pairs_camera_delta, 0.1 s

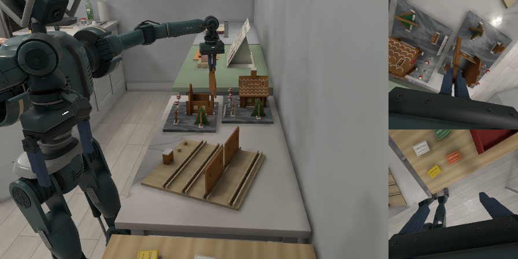R -244 62 637, 4 89 46, -37 44 -82, 110. L 86 -293 1588, 4 89 46, -99 11 -12, 7. Base. Camera 722, -4 -89 -46

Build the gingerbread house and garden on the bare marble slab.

R: position x=+0 y=+0 z=+0 | L: position x=-8 y=-2 z=+28 rotation rx=+0.6 ry=+8.2 rz=+4.1 grip=-3 | base forward=+0 left=+0 turn_left=+0.0
